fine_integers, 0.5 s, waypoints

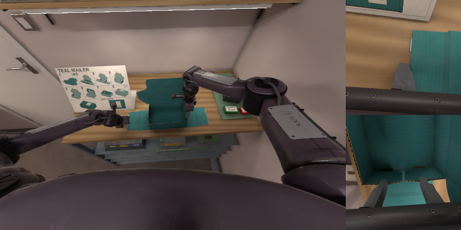R 562 -66 80, 0 0 -100, 99 13 0, 62. L 501 343 15, 44 3 -90, 12 -99 3, 0. Base. Head 3 58. Camera 119 5 732, 53 2 -85, 4 -100 0
56195,-6554,8014,20666,23630,45,6177,50126,34306,1525,-30545,-1962,-7075,0,0,0,0,440,10115

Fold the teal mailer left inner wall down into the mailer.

56138,-6546,6864,20703,23644,23,6240,50490,32698,4329,-30776,-2086,-7181,0,0,0,0,443,10115
